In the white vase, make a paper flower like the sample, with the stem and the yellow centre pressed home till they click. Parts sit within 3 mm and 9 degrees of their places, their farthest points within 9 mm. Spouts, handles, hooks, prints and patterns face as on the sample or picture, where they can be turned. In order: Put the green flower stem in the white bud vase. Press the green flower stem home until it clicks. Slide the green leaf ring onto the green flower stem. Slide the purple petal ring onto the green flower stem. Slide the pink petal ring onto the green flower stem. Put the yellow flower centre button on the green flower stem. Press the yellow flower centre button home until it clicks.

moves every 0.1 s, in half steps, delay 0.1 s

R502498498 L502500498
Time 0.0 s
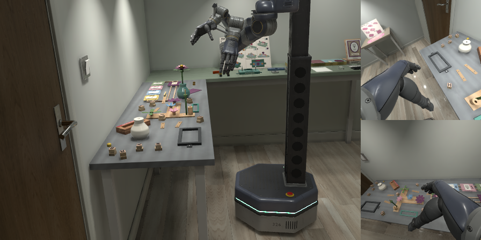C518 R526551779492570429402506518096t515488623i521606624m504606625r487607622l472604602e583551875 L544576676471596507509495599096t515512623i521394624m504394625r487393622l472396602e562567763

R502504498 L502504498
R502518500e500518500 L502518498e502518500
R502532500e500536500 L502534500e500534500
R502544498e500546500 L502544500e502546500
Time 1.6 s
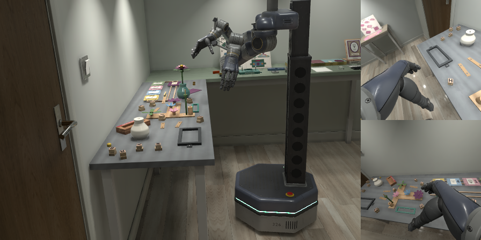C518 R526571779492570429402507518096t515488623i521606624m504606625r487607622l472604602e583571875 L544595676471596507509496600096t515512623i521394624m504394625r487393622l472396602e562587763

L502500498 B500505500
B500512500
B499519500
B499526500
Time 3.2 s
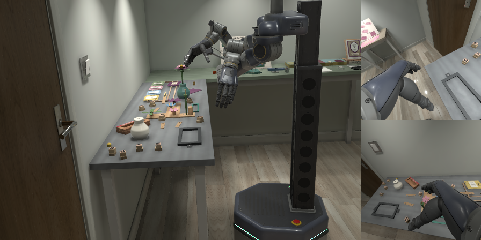C518 R514571703492570429402507518096t515488623i521606624m504606625r487607622l472604602e570571798 L532595600471596507509496600096t515512623i521394624m504394625r487393622l472396602e550587686

B499570500
B498569500
B498568500
B498566500
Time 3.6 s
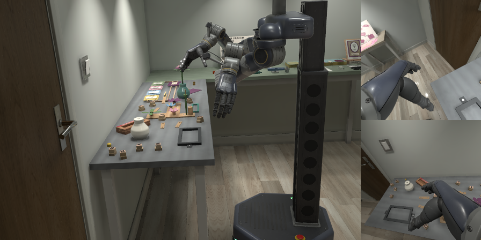C518 R509571672492570429402507518096t515488623i521606624m504606625r487607622l472604602e565571768 L526596569471596507509495599096t515512623i521394624m504394625r487393622l472396602e545587656

B499563500
B499559500
B499555500
B499551500
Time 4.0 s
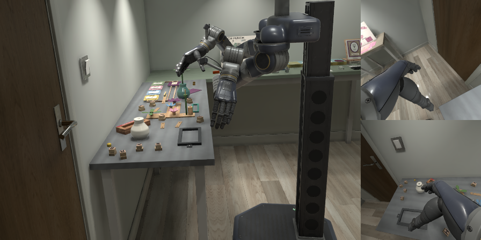C518 R504571645492570429402507518096t515488623i521606624m504606625r487607622l472604602e561571741 L522596542471596507509495599096t515512623i521394624m504394625r487393622l472396602e540587629

B499546500
B499540500
B499534500
B499528500
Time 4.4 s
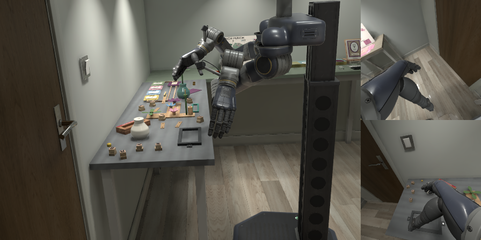C518 R501571627492570430402507518096t515488623i521606624m504606625r487607622l472604602e558571723 L519596524471596507509495599096t515512623i521394624m504394625r487393622l472396602e537587611

B500521499
B500515500
B500508500
hold
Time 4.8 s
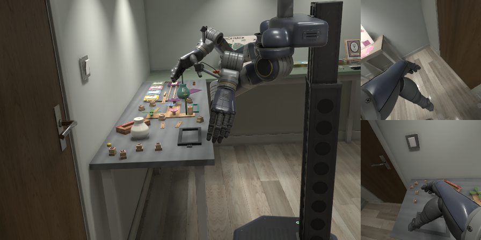C518 R500571620492570430402507518096t515488623i521606624m504606625r487607622l472604602e557571716 L518596517471596507509495599096t515512623i521394624m504394625r487393622l472396602e536587604

hold
hold
Ri499500500m500495500r500499500
Ri497500500m500471496r500482501l500495503
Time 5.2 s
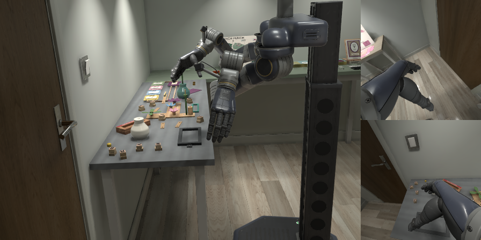C518 R500571621492570429402507518096t515488623i521606624m504605625r487606622l472604602e557571716 L518595518471596507509496599096t515512623i521394624m504394625r487393622l472396602e536587604

Ri495500500m501446477r501452490l503467506
Ri495500500m502447460r502438461l507440489
Rm502469455r502456449l507443460
Rm501490471r501482461l502470455
